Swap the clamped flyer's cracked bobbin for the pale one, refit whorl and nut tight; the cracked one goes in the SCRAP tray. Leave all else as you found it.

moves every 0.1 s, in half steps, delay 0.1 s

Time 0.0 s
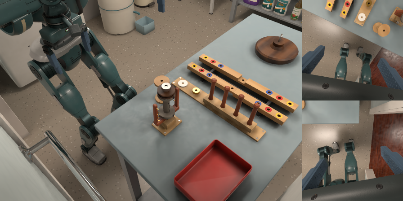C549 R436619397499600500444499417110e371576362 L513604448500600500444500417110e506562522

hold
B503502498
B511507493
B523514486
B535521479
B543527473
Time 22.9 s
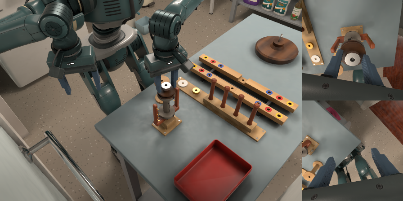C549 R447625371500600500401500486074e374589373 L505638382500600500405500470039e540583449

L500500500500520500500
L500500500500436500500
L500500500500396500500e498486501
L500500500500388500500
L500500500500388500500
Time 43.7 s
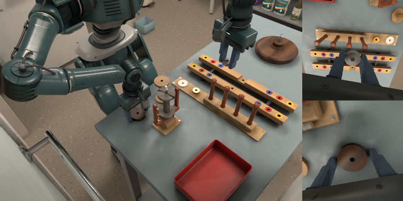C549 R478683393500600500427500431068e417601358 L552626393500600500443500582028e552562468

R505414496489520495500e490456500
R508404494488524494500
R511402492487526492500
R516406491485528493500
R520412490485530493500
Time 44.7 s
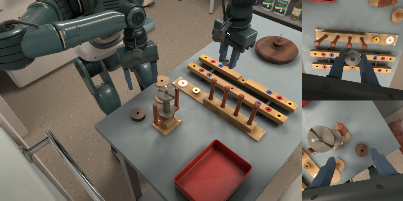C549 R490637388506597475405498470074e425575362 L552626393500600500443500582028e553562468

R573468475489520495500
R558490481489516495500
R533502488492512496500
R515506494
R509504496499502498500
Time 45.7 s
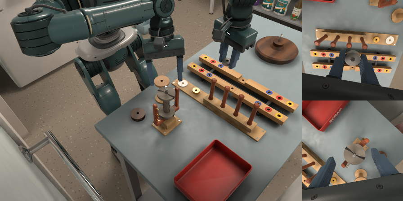C549 R506632382505594466401500485074e437573364 L552626393500600500443500582028e553562468

R500554500
R500554500
R500544500
R500532500
R500518500
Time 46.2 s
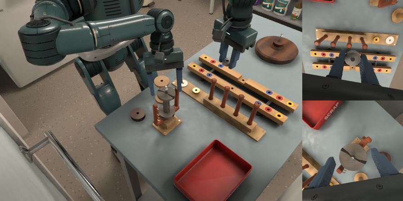C549 R505644382505594467401500485074e438579363 L552626393500600500443500582028e553562468

R500510500
hold
hold
R500500500500500500466
hold
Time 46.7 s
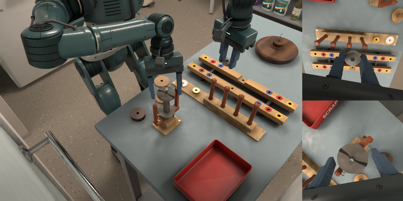C549 R505647382505594467401500485074e439580363 L552626393500600500443500582028e553562468

hold
hold
hold
hold
hold
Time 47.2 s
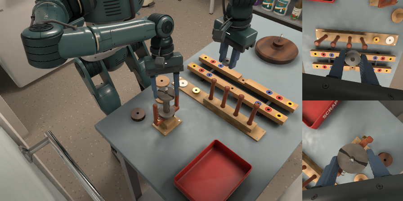C549 R505647382505594467401500485056e439580363 L552626393500600500443500582028e553562468

hold
R500478500
R500456500
R500436500
R500426500e493458510
R500420500
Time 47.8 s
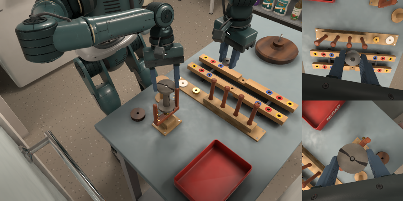C549 R505634382505594467401500485056e437574364 L552626393500600500443500582028e553562468

R498420501 L500500500
R498422501
R500422497
R507422490500496500500
R515432477500490500500
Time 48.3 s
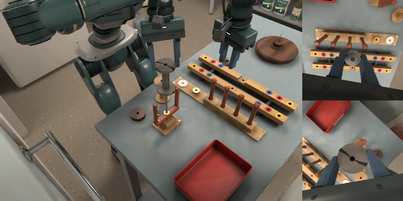C549 R506613382505594467401500484056e435565367 L552626393500600500443500582028e553562468

R529476452500486500500
R541526431498486501500
R546556420498486501500
R547560422499486498500
R547562424499488498500e518532494
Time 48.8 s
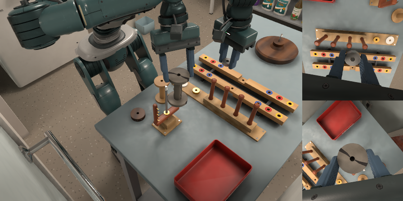C549 R516618364509594468404499472056e438571365 L552626393500600500443500582028e553562468

R547562424499488498500 Le497496500
R547560424499488498500
R547562422499488498500
R547562424499486498500
R547562424499486498500
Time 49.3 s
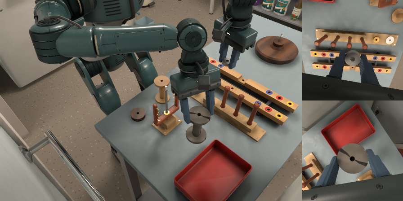C549 R527633346512594469407500462056e444579365 L552626393500600500443500582028e552561468

R546560427499488498500
R541558434499488498500
R529546452497490500500
R516532474
R509518489500498500500
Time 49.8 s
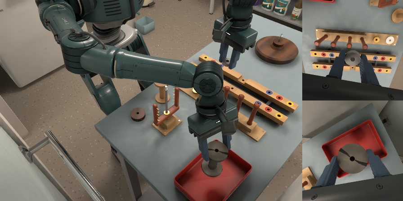C549 R537647330516594470412500453056e455590368 L552626393500600500443500582028e552561468

R506510495
hold
hold
hold
R499520498
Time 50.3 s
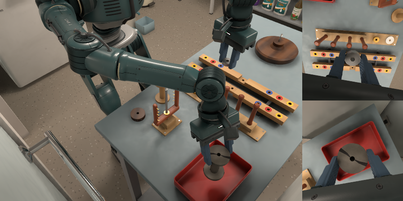C549 R538649329516594470412500452056e458591369 L552626393500600500443500582028e552561468

R499540498
R499552498
R500550500
R498540501
R500526500
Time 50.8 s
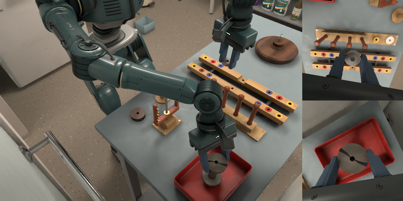C549 R538660329516594470412500453056e458597369 L552626393500600500443500582028e552561468

R500514500
R501508502500500500514
hold
hold
hold
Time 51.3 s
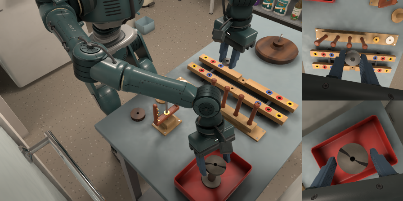C549 R538662329516594470412500453070e459598370 L552626393500600500443500582028e552561468

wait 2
R500476500
R500450500
R496422508503502500500
R491410521507506503500
R482410543510510503500
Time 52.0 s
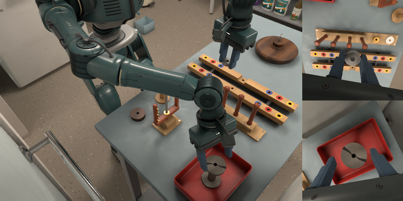C549 R538653329516594471412500453070e457594369 L552626393500600500443500582028e552561468

R472426567510510503500
R463448586510510503500
R459468596510508503503
R458478602508508504500
R457482605508508504500
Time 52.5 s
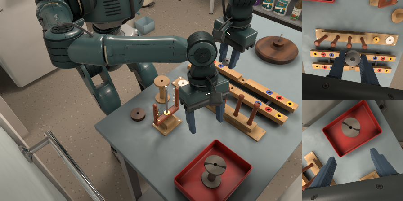C549 R530636348511597477408502461073e448583365 L552626393500600500443500582028e552561468

R459484604510508503500e475478496
R456484603510508503500e479478498
R456484603510508503500e484482499
R457486605510508503500e491484501
R459488604510508503500
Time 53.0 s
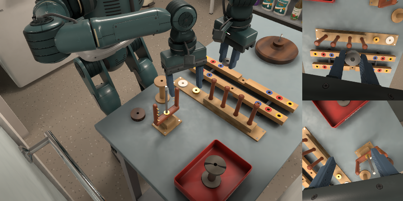C549 R517630378507598484405502468073e441576364 L552626393500600500443500582028e552561468

R457492605511508505503
R459506604511510505500
R459526601511512505500
R466556589512512503500
R471576570512510503500e519530499
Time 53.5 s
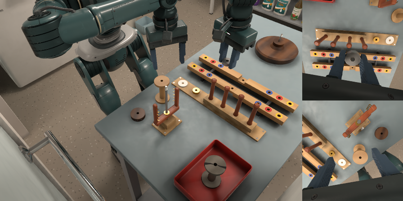C549 R507631402503600491403501476076e442575365 L552626393500600500443500582028e552562468

R481588548511510505500e516536496
R490586527510508503500
R497566512507506503500
R498540504504504502500
R500520500
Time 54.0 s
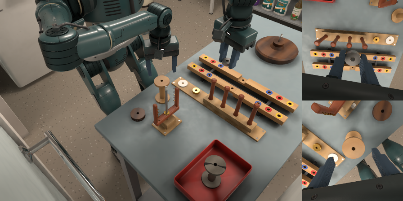C549 R502651414500600499401500485076e446585364 L552626393500600500443500582028e552561468

R500510500
hold
hold
hold
R497520500
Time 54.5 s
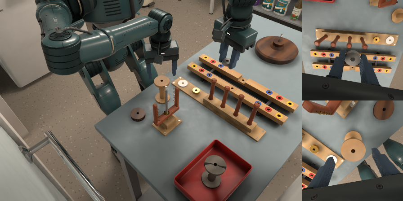C549 R502654414500600500401500485076e447586364 L552626393500600500443500582028e552561468

R496538498
R497540500
R500532500
R500520500
R500510500
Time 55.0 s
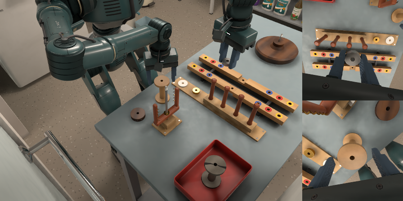C549 R502662414500600500401500485076e447591364 L552626393500600500443500582028e552561468

R500504500
hold
hold
R500498500500500500464
hold
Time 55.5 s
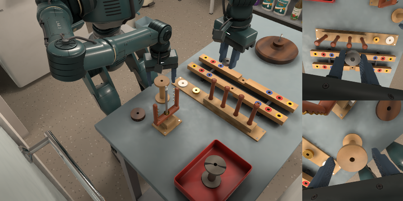C549 R502663414500600500401500485076e447592364 L552626393500600500443500582028e552561468

hold
hold
hold
hold
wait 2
R500478500
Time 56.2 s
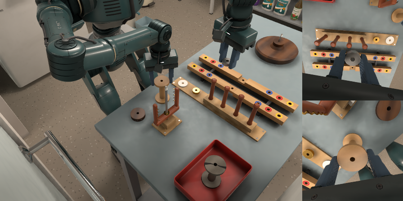C549 R502663414500600500401500485056e447591364 L552626393500600500443500582028e552561468

R500454500
R500428497
R501410494
R500400490e481446501
R501400484e481446504
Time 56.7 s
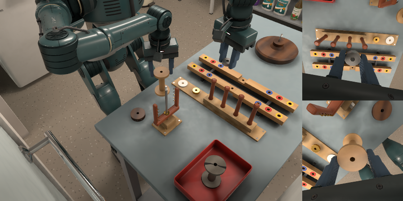C549 R502649413500600500401500485056e445584364 L552626393500600500443500582028e552561468

R502402476e478452504
R504404468e478462504
R505406459e475466503
R505412449e478470504
R508424435e480476502
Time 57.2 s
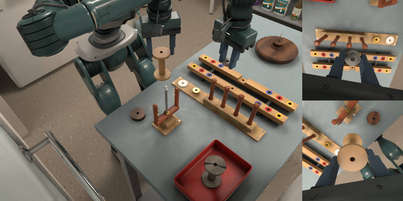C549 R503623406500600500401500485056e439572365 L552626393500600500443500582028e552562468

R509438424500500500500e481484501
R510460419
R510480421500500500500
R506504447
R504520478
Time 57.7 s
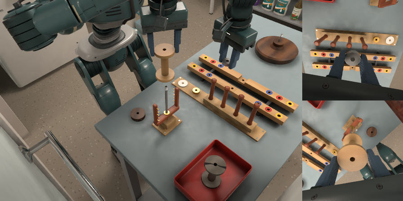C549 R505608385499600501401500485056e434570364 L552626393500600500443500582028e552562468

R503520493
R500512497
R500506500
hold
hold
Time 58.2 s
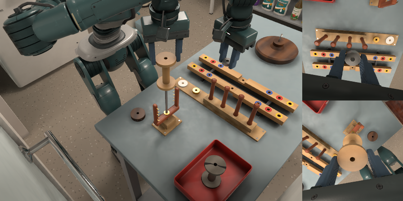C549 R506612383499600501401500485056e434572364 L552626393500600500443500582028e552562468

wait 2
R500502500
R499506498
R497510500
R497510500
R500510500
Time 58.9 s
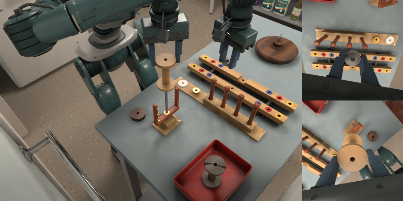C549 R505613383499600501401500485056e434572364 L552626393500600500443500582028e552562468

R502510499
R501512502
R500512500
R500510500
R500510500
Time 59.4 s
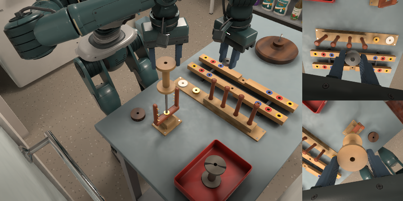C549 R505616383500600500401500485056e434574363 L552626393500600500443500582028e552562468

R500510500
R500510500
R500508500
hold
R500502500
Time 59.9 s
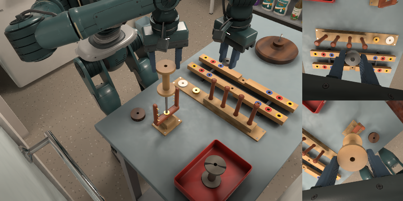C549 R505619383500600501401500485056e434575363 L552626393500600500443500582028e552562468

hold
hold
R500518500
R500538500
R500554500
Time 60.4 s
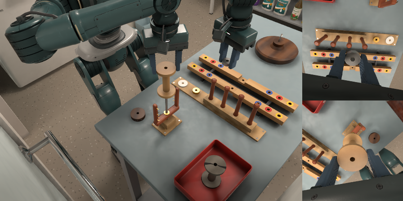C549 R505623383499600501401499485056e433577362 L552626393500600500443500582028e552562468

R500560500e498522494
R500564500e499520496
R500564500
R500558500
R500552500
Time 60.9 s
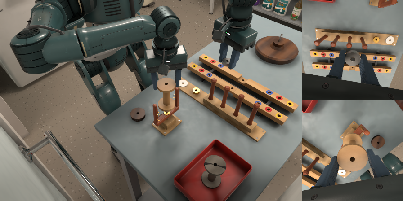C549 R506640383499600501401500485056e433584361 L552626393500600500443500582028e552562468

R500540500
R498528501
R500514500
R500508500500500500511
hold
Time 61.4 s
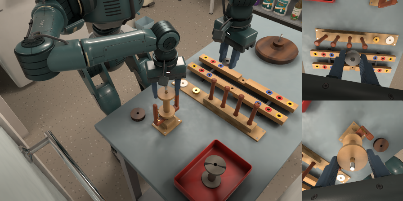C549 R505646383500600501401500485057e433587360 L552626393500600500443500582028e552562468

hold
hold
hold
hold
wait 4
R500476500
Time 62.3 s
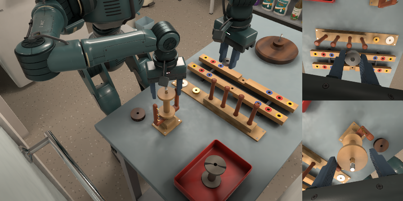C549 R505647383500600501401500485067e433587360 L552626393500600500443500582028e552562468

R498450501
R494424502500494500500
R486416505500488500504
R457450516500482500500
R425498527498476501503e440496492
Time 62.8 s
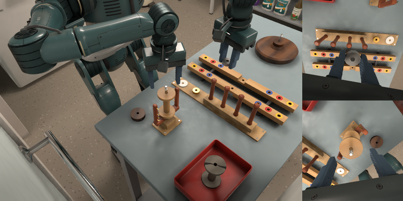C549 R503631384500600500402500479071e430580361 L552626393500600500443500582028e552562468

R415542529498476501500
R424568528500478500500
R438586523501476502500
R451594518501476502500
R463602514500474500500
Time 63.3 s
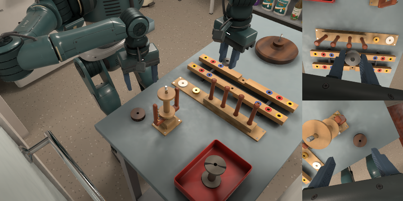C549 R485643391500600500408500460075e417586359 L552626393500600500443500582028e552561468

R474604509500474500500e483542497
R484600504500476500500e496536498
R491588501500480500500
R496562501500486500500
R498538501500492500500
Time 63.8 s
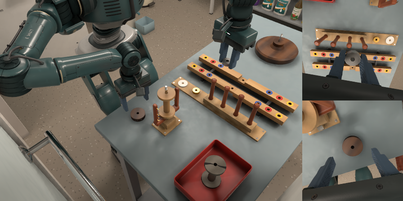C549 R478671393499600500420500440075e414599358 L552626393500600500443500582028e552562468

R500520500
R500510500
hold
hold
hold
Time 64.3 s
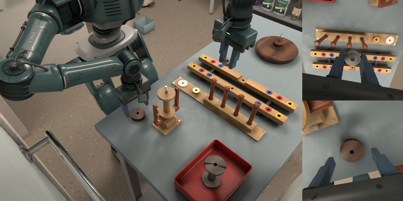C549 R478675393500600500422500438075e414600359 L552626393500600500443500582028e552562468

R501520502
R501538502
R500540500
R500530500
R498520501
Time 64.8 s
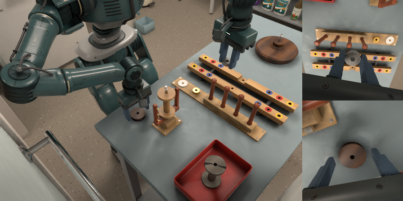C549 R478683393499600500422500438075e416604359 L552626393500600500443500582028e552562468

R500512500
hold
hold
R500500500500500500465
hold
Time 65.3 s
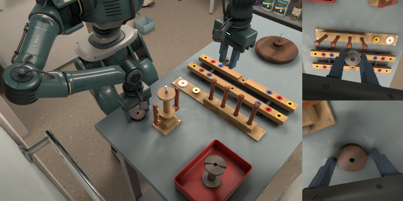C549 R478684393500600500422500438074e416605359 L552626393500600500443500582028e552562468

hold
hold
hold
hold
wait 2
R500476500499502498500
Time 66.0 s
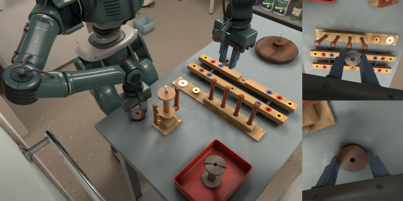C549 R478684393499600500422500438055e416605359 L552626393500600500443500582028e552562468

R502448499499504498500
R502422499500510500500
R503406500501514502500
R506398501501518502500e494450499 Le502500499
R508396497500518500500e496448501
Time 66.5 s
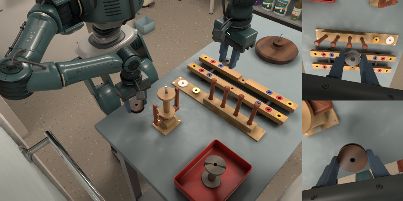C549 R479666393500600500417500445055e413596358 L552626393500600500443500582028e552562468

R514394495500520500500e501450502
R518394494500522500500e507452503
R524398492501522502500e518454504
R531402488501522502500e524456505
R543406484500518500500e535456507
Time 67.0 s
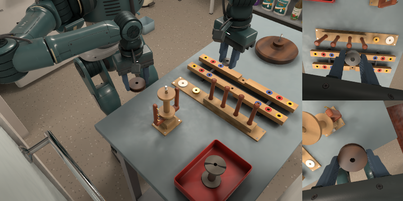C549 R483641392500600500408500461055e415585359 L552626393500600500443500582028e552562468

R555414480500516500500e546458509
R572434473500516500500
R581462469500516500500
R567512474499516498500
R544556483499516498500
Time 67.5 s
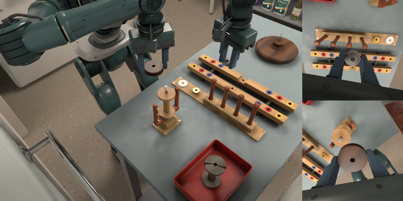C549 R499621385499600501403499476055e428576362 L552626393500600500443500582028e552561468

R523562491499512498500
R508546497500508500500
R500526500
R500512500
R500504500
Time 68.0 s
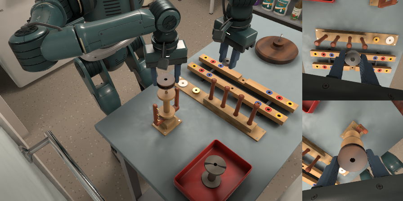C549 R505633383499600500401499485055e433581361 L552626393500600500443500582028e552561468

hold
hold
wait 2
R500502500
R500506500
R500510500
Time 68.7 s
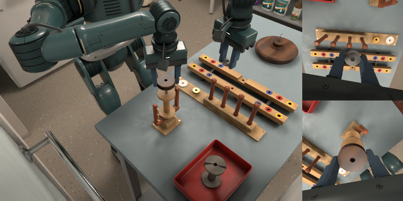C549 R505634383500600500401500485055e433581361 L552626393500600500443500582028e552561468

R500512500
R500512500
R500512500
R500510500
R500510500
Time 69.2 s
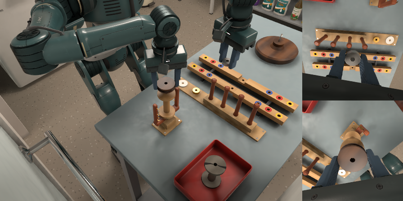C549 R505637383499600500401499485055e433583361 L552626393500600500443500582028e552561468

R500512500
R500512500
R500512500
R500512500
R500510500
